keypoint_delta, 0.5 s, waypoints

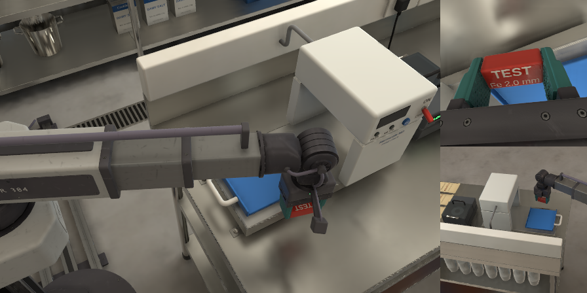R 169 739 444, 0 100 0, -97 0 -24, 59. Camera 838, 0 77 63, 100 0 0

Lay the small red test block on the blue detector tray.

R437500588485500512514500492
